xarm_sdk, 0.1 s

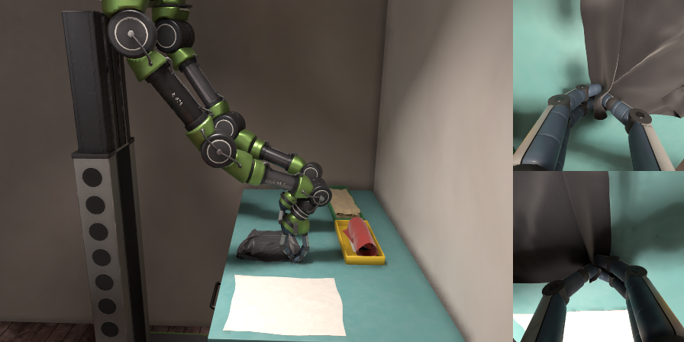R 520 -103 817, 2 0 -100, 100 1 2, 0, tips 0 -8 145, 12 2 146, -12 4 146. L 511 98 818, 1 0 -100, -100 0 -1, 0, tips 0 6 146, 12 -4 147, -12 -5 147. Base. Camera 469 -1394 1491, -6 96 -28, 100 6 -1
right.set_servo_cartesian([519.6, -103.4, 817.0, 178.9, 0.0, 90.4])
right.set_gripper_position(0)
right.move_thumb(0.0, -7.9, 144.9)
right.move_index(11.5, 2.2, 146.4)
right.move_middle(-11.5, 3.7, 145.9)
left.set_servo_cartesian([510.6, 98.2, 817.9, -179.6, 0.2, -89.8])
left.set_gripper_position(0)
left.move_thumb(0.0, 6.3, 146.1)
left.move_index(11.5, -4.4, 146.8)
left.move_middle(-11.5, -5.2, 146.6)
base.move(0.0, 0.0, 0.0)

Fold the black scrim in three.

right.set_servo_cartesian([517.9, -102.9, 822.9, 176.7, 0.1, 90.4])
right.move_thumb(0.0, 15.1, 132.0)
right.move_index(11.5, -16.3, 136.7)
right.move_middle(-11.5, -13.0, 136.9)
left.set_servo_cartesian([508.3, 98.7, 820.4, -177.7, 0.1, -90.0])
left.set_gripper_position(3)
left.move_thumb(0.0, -19.7, 131.0)
left.move_index(11.5, 14.4, 136.7)
left.move_middle(-11.5, 14.0, 136.6)
